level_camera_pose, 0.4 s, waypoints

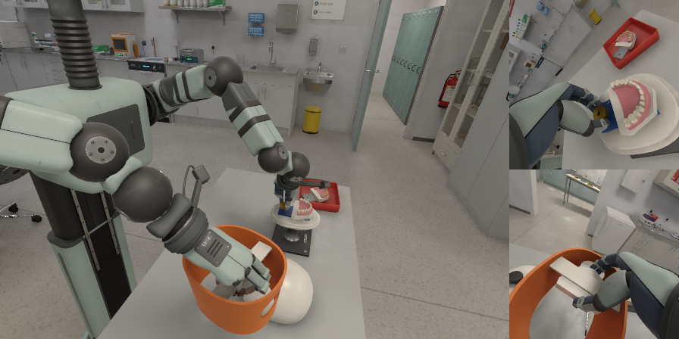R -3 347 300, 24 90 35, 82 0 -57, 54, tips 13 5 104, 20 74 105, 6 71 105, -8 37 47. L 112 471 667, 0 100 -1, 9 -1 -100, 21, tips 13 -22 105, 20 -55 105, 5 -56 106, -8 -34 55. Base. Camera 1448, 2 47 88, 100 -4 0
R499587325524590535582500443054t500500500i500500500m500500500r500500500 L528618417500600499509499400021t500500500i500500500m500500500r500500500 B500500500

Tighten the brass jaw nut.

R499587325524591535582500443039t502528495i498485499m501487497 L528618417499600499494499400004t501485496i499510498m500510497r500500496
